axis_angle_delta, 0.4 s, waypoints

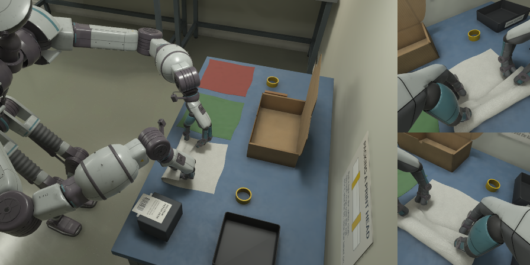R 794 -97 895, -32 22 -92, 95 11 -30, 10, tips 30 48 153, 30 82 156, 6 76 154. L 793 68 900, -33 -23 -92, -94 12 31, 33, tips 24 -46 153, 30 -99 155, 6 -99 155. Base. Camera 1096 -807 1939, -20 65 -74, 96 29 0

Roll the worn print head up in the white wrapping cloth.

right position: 0.0 0.0 0.0; gripper: 3.1; thumb: -0.6 -0.7 0.1; index: 0.0 1.3 -0.2; middle: 0.0 1.9 0.0
left gripper: 3.3; thumb: 0.0 0.0 0.0; index: 0.0 0.0 0.0; middle: 0.0 0.0 0.0
base: 0.0 0.0 0.0
